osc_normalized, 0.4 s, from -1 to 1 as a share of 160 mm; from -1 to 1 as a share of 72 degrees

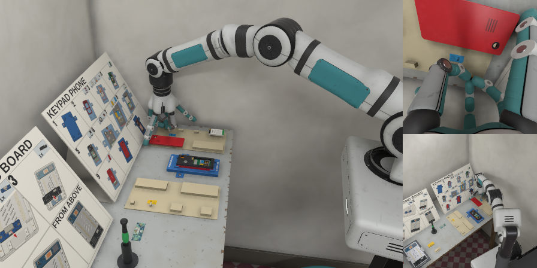R 735 -236 772, -3 -10 -99, 85 -53 3, 6, tips 0 -10 132, 107 -35 134, 7 9 133, -7 9 133, -104 -34 137. Camera 332 740 1439, 22 -81 -55, -95 -29 5

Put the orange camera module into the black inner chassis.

[0.001, 0.006, 0.018, 0.000, 0.000, 0.000, 0.96, 0.000, 0.000, 0.000, 0.000, 0.000, 0.000, 0.000, 0.000, 0.000, 0.000, 0.000, 0.000, 0.000, 0.000, 0.000]
